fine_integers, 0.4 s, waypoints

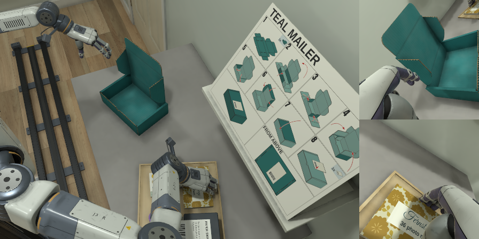R 509 -378 22, 0 0 -100, 79 -61 0, 96, tips 15 -10 124, 21 102 125, 4 102 125, -13 102 122, -28 96 107. L 538 250 179, 11 -14 -98, -64 75 -18, 96, tips 15 12 123, 23 -105 124, 6 -106 126, -10 -41 66, -21 -39 60. Base. Camera 170 -659 1096, 37 41 -83, 74 -67 0
50913,-37751,2223,-28171,-13848,31,9600,1521,-980,12377,2079,10172,12535,381,10151,12517,-1286,10160,12159,-2803,9624,10652,53751,24962,17859,-10568,28840,-2563,9600,1516,1206,12280,2344,-10550,12411,644,-10613,12571,-963,-4061,6633,-2141,-3867,5981,0,0,0

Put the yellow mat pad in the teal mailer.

50738,-36673,8063,-28040,-14154,9,8132,1618,3582,12561,1988,7969,12913,399,8809,12524,-1188,9614,12246,-2733,9667,10587,53791,24940,17869,-10568,28840,-2560,9600,1522,1203,12281,2340,-10559,12408,696,-10589,12590,-965,-4065,6638,-2122,-3862,5983,2,-3,1
